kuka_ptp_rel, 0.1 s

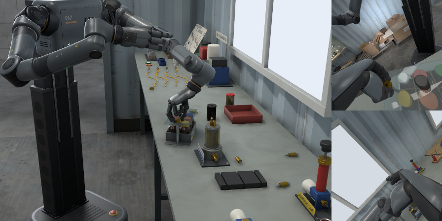R joints 34 45 -15 92 -79 47 -138, 614 -65 473, -8 97 -22, 100 7 -7, 96, tips 17 -13 122, 29 106 123, 6 107 125, -18 107 121. L joints 63 24 -55 47 101 -87 -99, 605 86 117, 0 0 -100, 58 81 0, 18, tips 18 -29 123, 25 -63 124, 6 -64 124, -13 -42 57. Torso joints 759. Base. Camera 1547 -1157 692, -59 73 -33, 78 63 0

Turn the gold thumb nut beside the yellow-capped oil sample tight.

R: PTP_REL {A1 0.04, A2 -0.03, A3 -0.04, A4 -0.07, A5 -0.02, A6 0.00, A7 -0.03}
L: PTP_REL {A1 -0.07, A2 0.25, A3 0.06, A4 0.42, A5 0.04, A6 -0.06, A7 0.19}
L: GRIP(4.2)
L: SET_thumb({thumb_x -0.1, thumb_y 8.8, thumb_z 2.5})
L: SET_index({index_x 0.9, index_y -3.7, index_z 0.8})
L: SET_middle({middle_x 0.0, middle_y -3.9, middle_z 1.3})
